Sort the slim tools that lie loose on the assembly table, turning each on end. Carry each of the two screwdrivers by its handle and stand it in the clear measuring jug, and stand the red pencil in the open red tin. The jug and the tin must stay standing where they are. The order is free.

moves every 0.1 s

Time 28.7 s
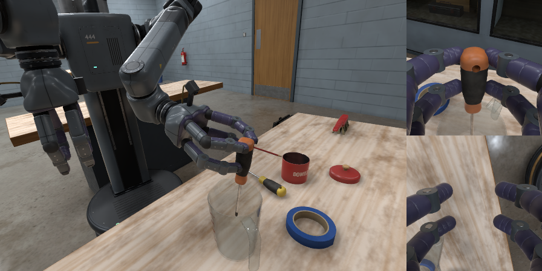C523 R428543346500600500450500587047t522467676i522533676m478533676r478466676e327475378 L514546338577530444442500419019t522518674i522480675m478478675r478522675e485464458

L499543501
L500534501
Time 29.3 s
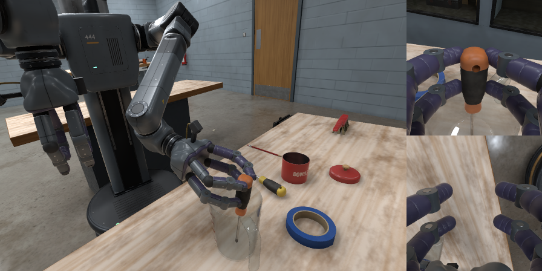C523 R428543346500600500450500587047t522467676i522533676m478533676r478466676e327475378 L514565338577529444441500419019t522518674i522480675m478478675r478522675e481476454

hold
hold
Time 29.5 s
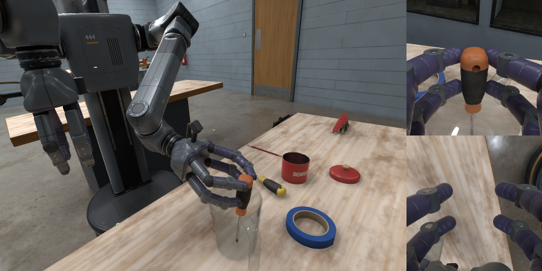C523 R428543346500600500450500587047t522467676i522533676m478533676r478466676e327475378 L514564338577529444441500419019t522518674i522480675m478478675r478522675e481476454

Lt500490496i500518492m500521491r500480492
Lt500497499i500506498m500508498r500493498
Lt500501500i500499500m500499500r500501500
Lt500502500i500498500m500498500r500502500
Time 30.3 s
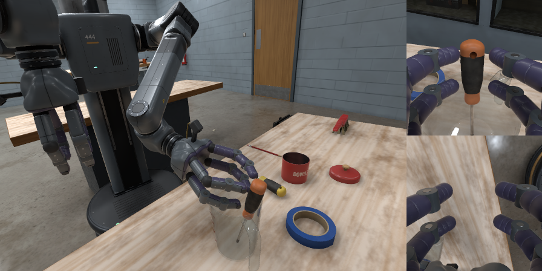C523 R428543346500600500450500587047t522467676i522533676m478533676r478466676e327475378 L514564338577529444441500419035t522527675i522472675m478470676r478529675e481476454

hold
Lt500503501
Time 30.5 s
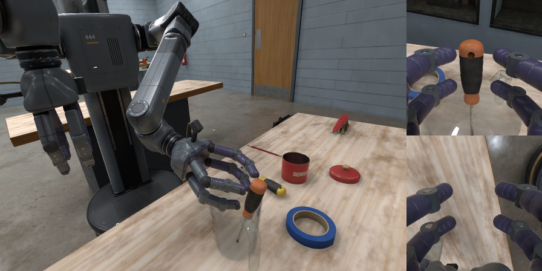C523 R428543346500600500450500587047t522467676i522533676m478533676r478466676e327475378 L514564338577529444441500419041t522530676i522470676m478469676r478531675e481476454

L498500501i500499500
L491497507i500499500
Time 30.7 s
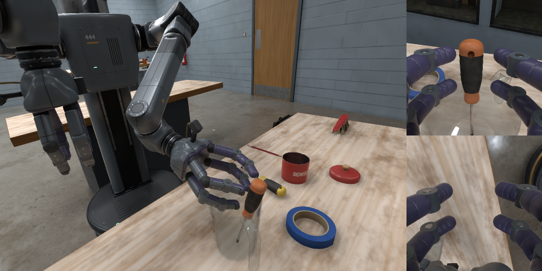C523 R428543346500600500450500587047t522467676i522533676m478533676r478466676e327475378 L513564338577529444441500419042t522531676i522469676m478469676r478531675e481476454

L482492513501500500500
L473484519502501502500
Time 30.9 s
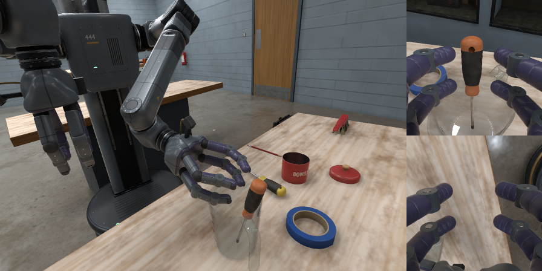C523 R428543346500600500450500587047t522467676i522533676m478533676r478466676e327475378 L509562342577530444441500419043t522531676i522469676m478469676r478531675e482473455

L470477523505502504500t500502500i500497500m500498500r500503500
L482469524511504509500
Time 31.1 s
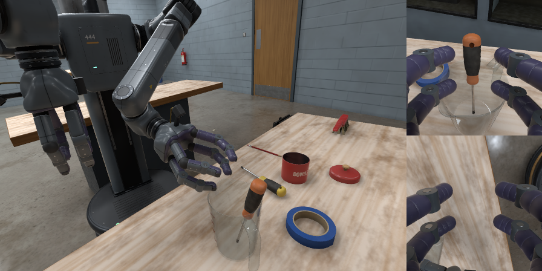C523 R428543346500600500450500587047t522467676i522533676m478533676r478466676e327475378 L502557347574536443439502421045t522532676i522468676m478468676r478532676e484465457

L498466524517506514500t500502500i500498500m500498500
L519476526521507516500
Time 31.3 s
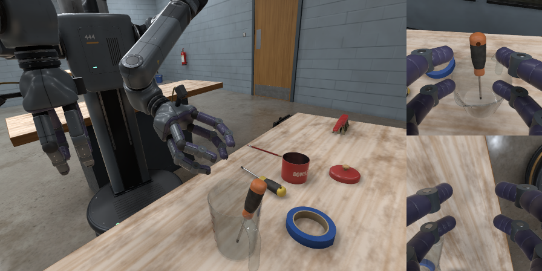C523 R428543346500600500450500587047t522467676i522533676m478533676r478466676e327475378 L503550353567552446434506425048t522533676i522466676m478467676r478534676e492456465

L533492528523507516500
L539502527522507515500
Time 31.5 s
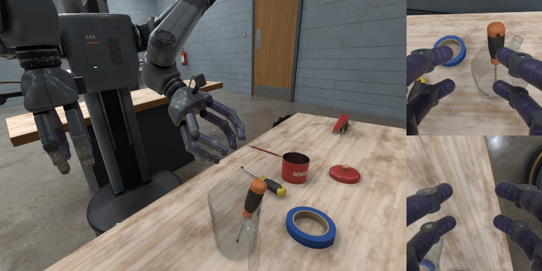C523 R428543346500600500450500587047t522467676i522533676m478533676r478466676e327475378 L511550359558567453430511430048t522534676i522466676m478467676r478534676e500452475

L540507525522507515500
L540511525523506514500
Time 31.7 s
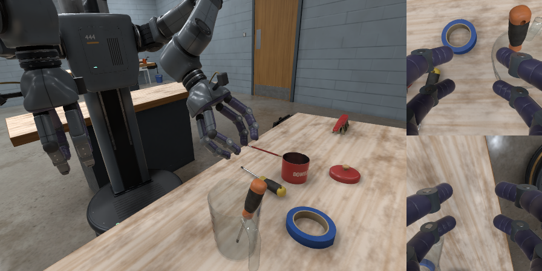C523 R428543346500600500450500587047t522467676i522533676m478533676r478466676e327475378 L519552365548580463425516435048t522534676i522466676m478467676r478534676e506454482

L541515525524505513500
L540522524525505512500
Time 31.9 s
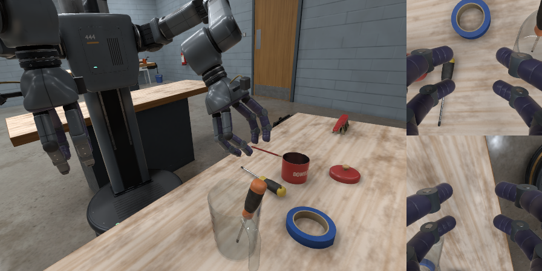C523 R428543346500600500450500587047t522467676i522533676m478533676r478466676e327475378 L528556371540589478421520442048t522534676i522466676m478467676r478534676e509458484

L538529522525504512500
L532536518523503510500
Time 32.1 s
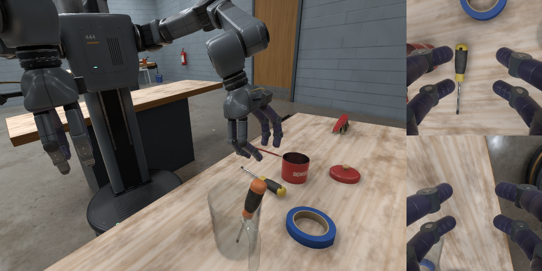C523 R428543346500600500450500587047t522467676i522533676m478533676r478466676e327475378 L536564376531595494418524448048t522534676i522466676m478467676r478534676e509465482

L527540516519503507500
L522544513512502503500
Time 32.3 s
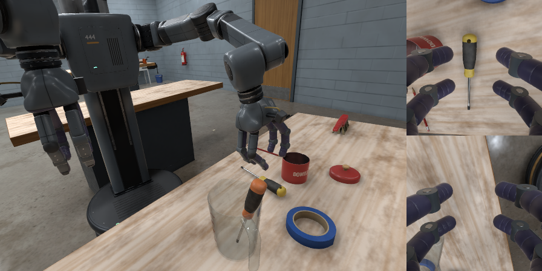C523 R428543346500600500450500587047t522467676i522533676m478533676r478466676e327475378 L541573380527596506416526453048t522534676i522466676m478467676r478534676e506474476

L519546511505501501500
L515543509
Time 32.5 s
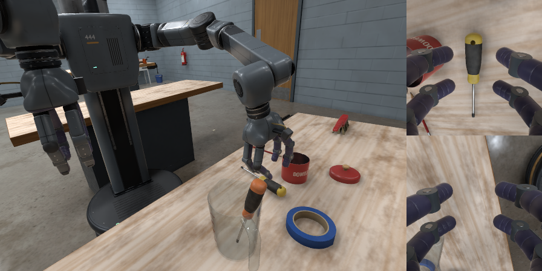C523 R428543346500600500450500587047t522467676i522533676m478533676r478466676e327475378 L545583382525596509415527454048t522534676i522466676m478467676r478534676e504482473

L512537507500500499500
L508527505
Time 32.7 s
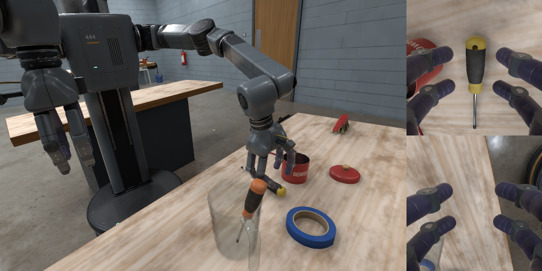C523 R428543346500600500450500587047t522467676i522533676m478533676r478466676e327475378 L547591383526596510415527454048t522534676i522466676m478467676r478534676e503487472

L505518503
L503509501
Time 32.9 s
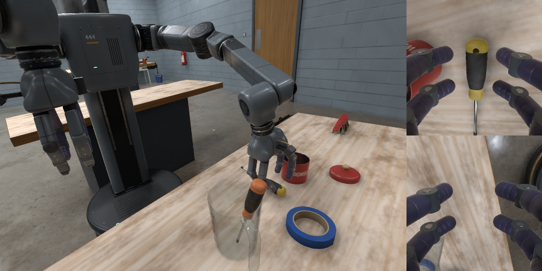C523 R428543346500600500450500587047t522467676i522533676m478533676r478466676e327475378 L548594384526596509415527454048t522534676i522466676m478467676r478534676e502490472

hold
hold
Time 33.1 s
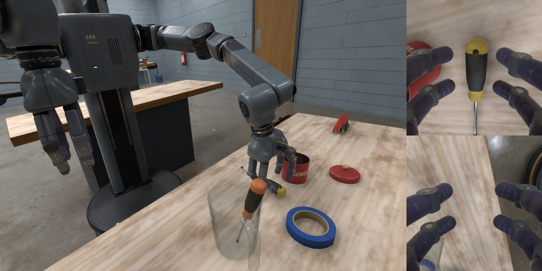C523 R428543346500600500450500587047t522467676i522533676m478533676r478466676e327475378 L548595384526596509415528454048t522534676i522466676m478467676r478534676e502491472

hold
L501506500t500498500i500502500m500501500r500498500
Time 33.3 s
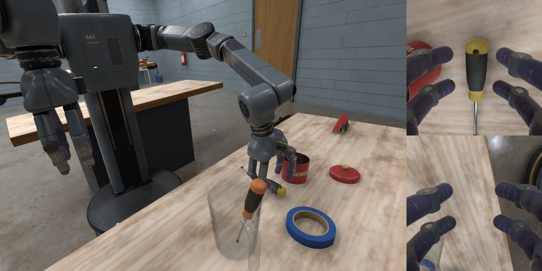C523 R428543346500600500450500587047t522467676i522533676m478533676r478466676e327475378 L548595384527596509415528454048t522534676i522466676m478467676r478534676e502491472

L503514501t500496499i500506499m500506499r500495499
L502518501499500500500t500497500i500503500m500503500r500498500
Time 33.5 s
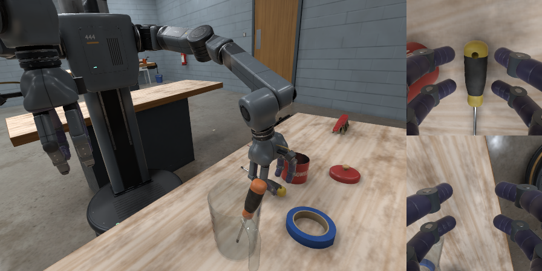C523 R428543346500600500450500587047t522467676i522533676m478533676r478466676e327475378 L549599384526596509415527454042t522531675i522470676m478469676r478531675e501493471

L502516500t500496499i500506499m500506499r500494499
L501511500t500490497i500514496m500514496r500486496
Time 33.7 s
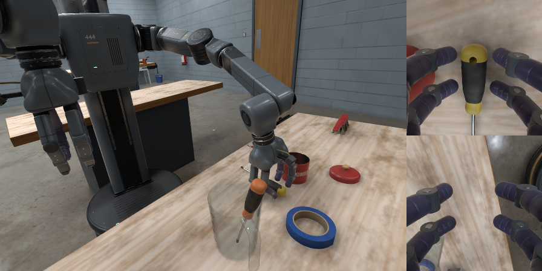C523 R428543346500600500450500587047t522467676i522533676m478533676r478466676e327475378 L549602384526596508415527454037t522529675i522472675m478472675r478528675e500495470

L500506500t500494500i500506500m500506500r500495500
L500501500t500491502i500509502m500505502r500492502
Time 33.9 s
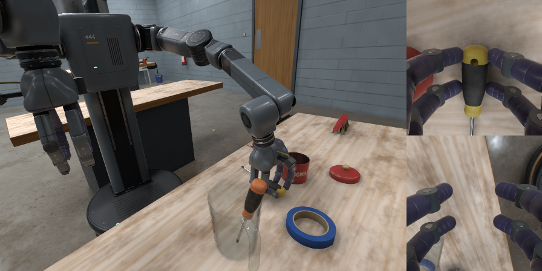C523 R428543346500600500450500587047t522467676i522533676m478533676r478466676e327475378 L549602384526596508415527454025t522523675i522478674m478476675r478524674e499497470

Lt500493502i500506502m500495502r500505502
Lt500500499i500502499m500504499r500498499
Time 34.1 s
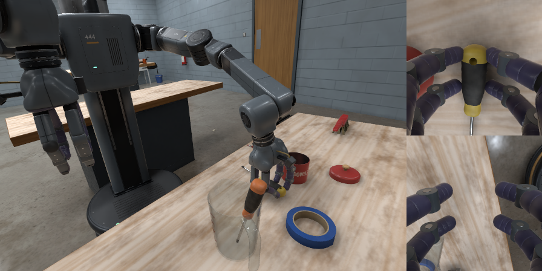C523 R428543346500600500450500587047t522467676i522533676m478533676r478466676e327475378 L549602384527596508415527454021t522520677i522479677m478475676r478525676e500496470

Lt500494496i500513494m500516494r500487495
Lt500486493i500523489m500526490r500476491
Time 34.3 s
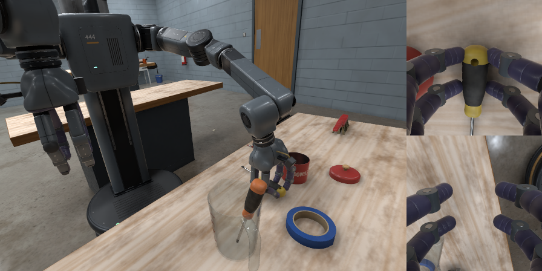C523 R428543346500600500450500587047t522467676i522533676m478533676r478466676e327475378 L549603384527596508415527454020t522521675i522481675m478478675r478523675e500496470

Lt500483493i500523489m500525490r500475490
Li500522490r500475490
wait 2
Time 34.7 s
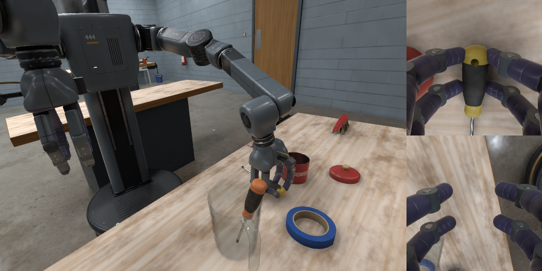C523 R428543346500600500450500587047t522467676i522533676m478533676r478466676e327475378 L549603384526596508415527454019t522520675i522482674m478478675r478523675e500496470

L498489499500500499500
L497476498
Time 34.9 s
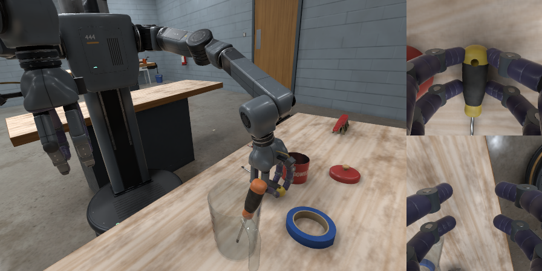C523 R428543346500600500450500587047t522467676i522533676m478533676r478466676e327475378 L549601384527596508416528454019t522520675i522482674m478478675r478523675e500495471

L496462497499501499500e512468509
L494456499497502499500
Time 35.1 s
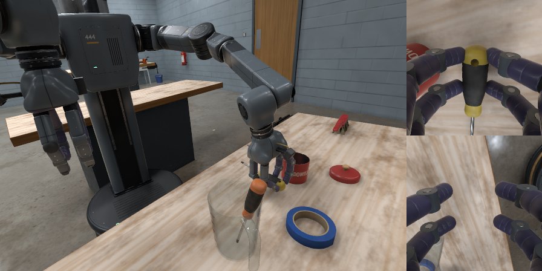C523 R428543346500600500450500587047t522467676i522533676m478533676r478466676e327475378 L548594383528596507415528455019t522520675i522482674m478478675r478523675e503488472

L493453499493504499500e524465529
L494454499489506498500e526467538
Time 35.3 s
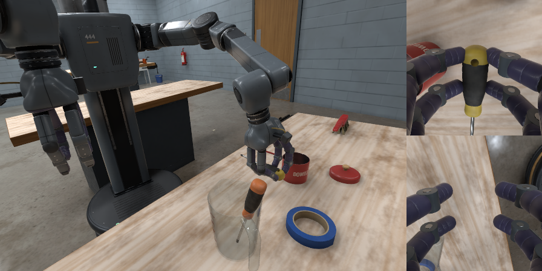C523 R428543346500600500450500587047t522467676i522533676m478533676r478466676e327475378 L547583383530596501414527456019t522520675i522482674m478478675r478523675e509480478

L495454498485508496500e524466542
L493455499482510495500e522469547
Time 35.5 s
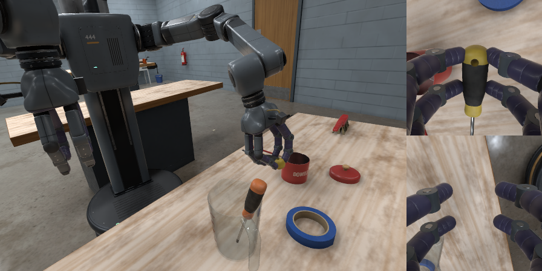C523 R428543346500600500450500587047t522467676i522533676m478533676r478466676e327475378 L546573382532594488413525458019t522520675i522482674m478478675r478523675e514472488

L491455499480511496500
L490453496477511496500
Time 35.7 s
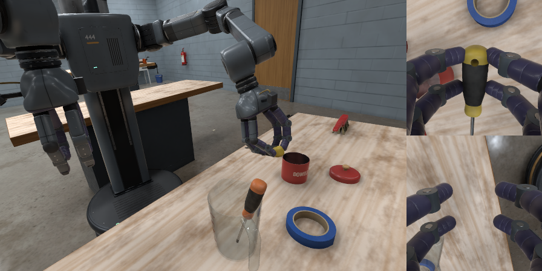C523 R428543346500600500450500587047t522467676i522533676m478533676r478466676e327475378 L544563381534589471410522462019t522520675i522482674m478478675r478523675e519467499

L488452493476511496500
L485453490475512496500
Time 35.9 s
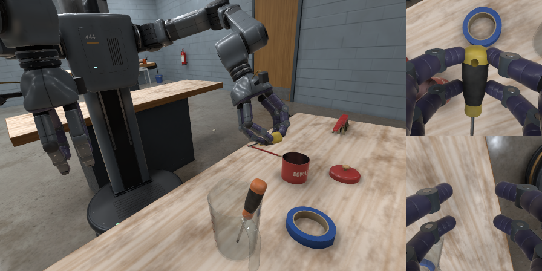C523 R428543346500600500450500587047t522467676i522533676m478533676r478466676e327475378 L541552379534581452408518466019t522520675i522482674m478478675r478523675e522464511

L482456486474511497500
L478460481474510498500
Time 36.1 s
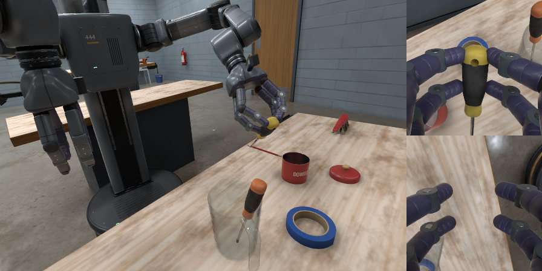C523 R428543346500600500450500587047t522467676i522533676m478533676r478466676e327475378 L537542375531569434405514471019t522520675i522482674m478478675r478523675e523464519

L476465477475510498500
L476473476477509498500
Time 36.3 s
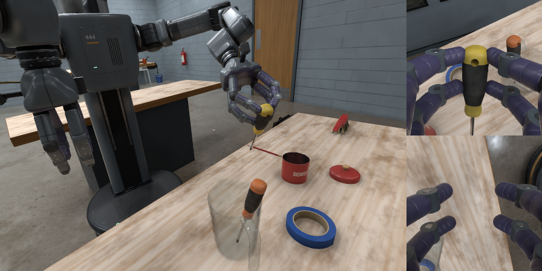C523 R428543346500600500450500587047t522467676i522533676m478533676r478466676e327475378 L532533370526554420404510476019t522520675i522482674m478478675r478523675e524465523

L476479476479508499500
L477486477481506500500
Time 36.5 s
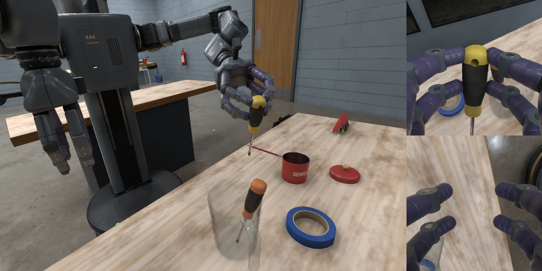C523 R428543346500600500450500587047t522467676i522533676m478533676r478466676e327475378 L526528364521541411402507480019t522520675i522482674m478478675r478523675e525470524

L480491479483505500500
L483493481486504500500
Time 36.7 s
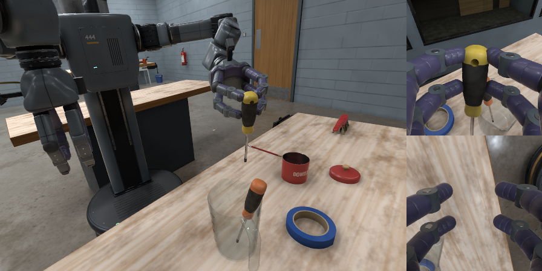C523 R428543346500600500450500587047t522467676i522533676m478533676r478466676e327475378 L521525359517529406401505484019t522520675i522482674m478478675r478523675e525477523

L487495485490503500500
L490498489493502500500e498532497
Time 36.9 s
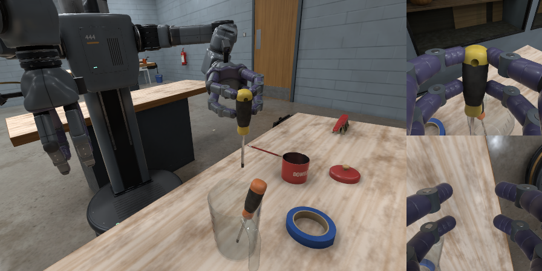C523 R428543346500600500450500587047t522467676i522533676m478533676r478466676e327475378 L518524356514522403401503486019t522520675i522482674m478478675r478523675e525483522

L491499490494501500500e496541498
L492500491494501500500e494542499
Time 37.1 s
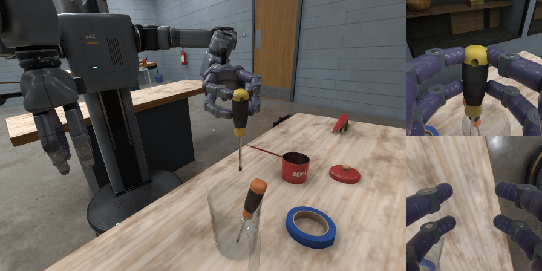C523 R428543346500600500450500587047t522467676i522533676m478533676r478466676e327475378 L515523353513518402401502487019t522520675i522482674m478478675r478523675e524491521

L489499487494501500500e491544494
L485499482494501500500e487547489
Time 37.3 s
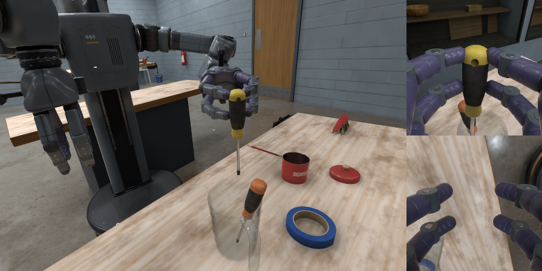C523 R428543346500600500450500587047t522467676i522533676m478533676r478466676e327475378 L513523351512514402401502488019t522520675i522482674m478478675r478523675e523500520

L483500481494501501500e484546486
L485500482495501500500e485535486
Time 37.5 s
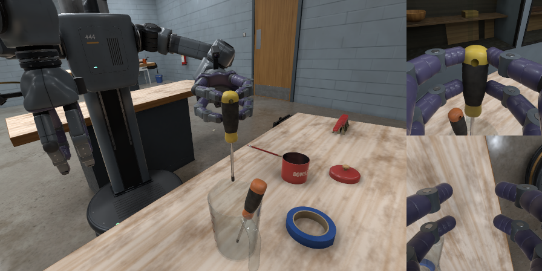C523 R428543346500600500450500587047t522467676i522533676m478533676r478466676e327475378 L509523346511510401401501489019t522520675i522482674m478478675r478523675e519509517

L487501486e488524487
L492500493
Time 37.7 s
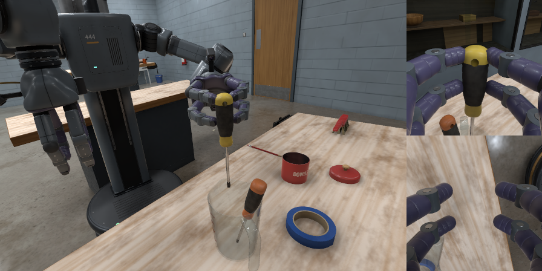C523 R428543346500600500450500587047t522467676i522533676m478533676r478466676e327475378 L506523343511508401401501489019t522520675i522482674m478478675r478523675e517514514

L497500498
Li500521491r500474489
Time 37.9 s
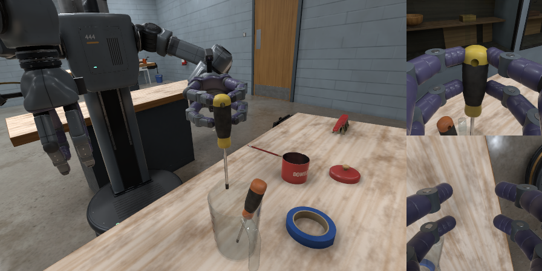C523 R428543346500600500450500587047t522467676i522533676m478533676r478466676e327475378 L506523342511508401401501489019t522520675i522482674m478478675r478523675e516515513

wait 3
L499499500
hold
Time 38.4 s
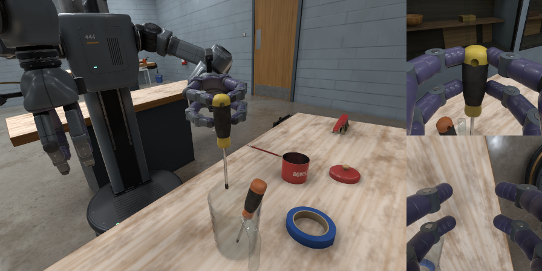C523 R428543346500600500450500587047t522467676i522533676m478533676r478466676e327475378 L506523342511508401401501489019t522520675i522482674m478478675r478523675e516515513

L499499500
hold
hold
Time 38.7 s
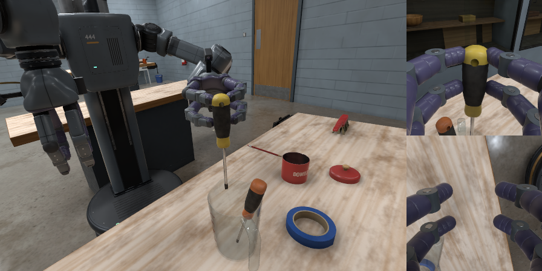C523 R428543346500600500450500587047t522467676i522533676m478533676r478466676e327475378 L505523342511508401401501489019t522520675i522482674m478478675r478523675e516515513

L500502500
L500511500500500501500e494513501
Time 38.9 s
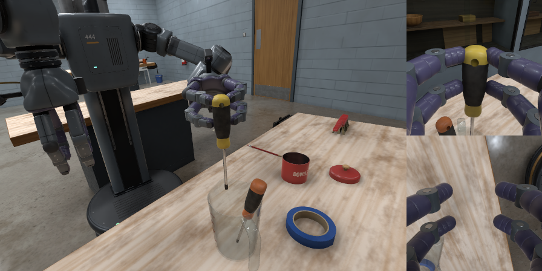C523 R428543346500600500450500587047t522467676i522533676m478533676r478466676e327475378 L505523342511508401401501489019t522520675i522482674m478478675r478523675e516516513

L499523500e488525502
L500537500e482534503
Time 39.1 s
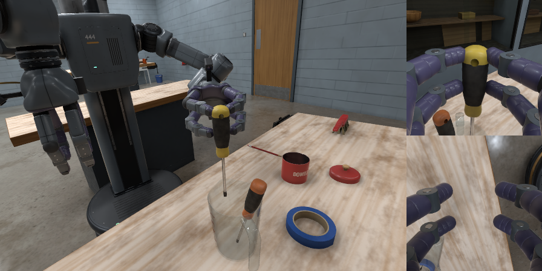C523 R428543346500600500450500587047t522467676i522533676m478533676r478466676e327475378 L505530342510508401401500490019t522520675i522482674m478478675r478523675e514521513

L501546501499500500500e477538503
L500551501e475537502
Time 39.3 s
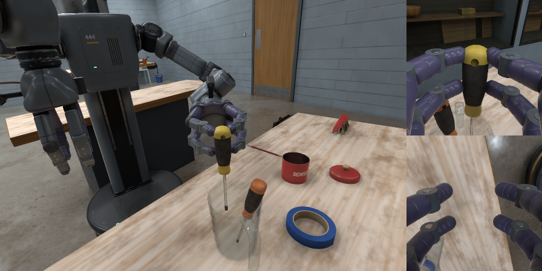C523 R428543346500600500450500587047t522467676i522533676m478533676r478466676e327475378 L505541342510508401401500490019t522520675i522482674m478478675r478523675e509528514

L499551500e475533500
L499544500e478526499
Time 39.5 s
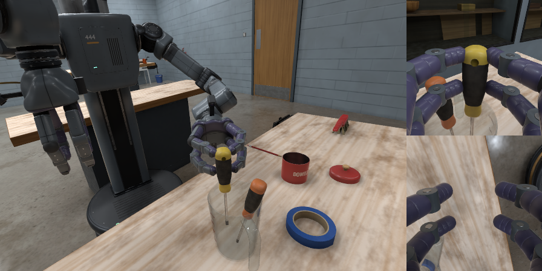C523 R428543346500600500450500587047t522467676i522533676m478533676r478466676e327475378 L505552342510508401401500490019t522520675i522482674m478478675r478523675e504535514

L499536500
L500525501
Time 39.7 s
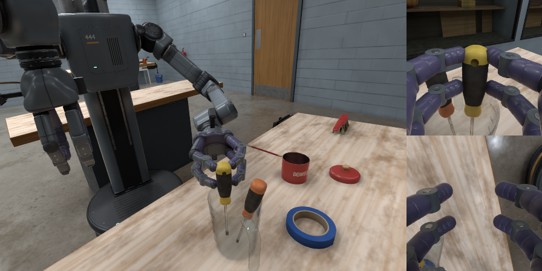C523 R428543346500600500450500587047t522467676i522533676m478533676r478466676e327475378 L505559342510508401401500490019t522520675i522482674m478478675r478523675e500539514

L500516501
L500508500
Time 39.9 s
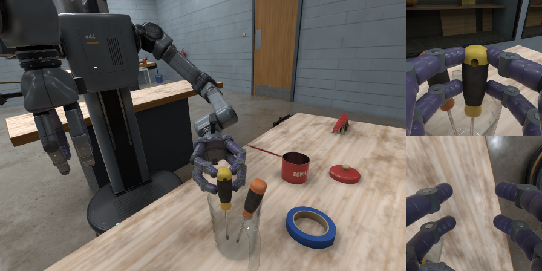C523 R428543346500600500450500587047t522467676i522533676m478533676r478466676e327475378 L505562342510507401401500490019t522520675i522482674m478478675r478523675e499541514

hold
hold
hold
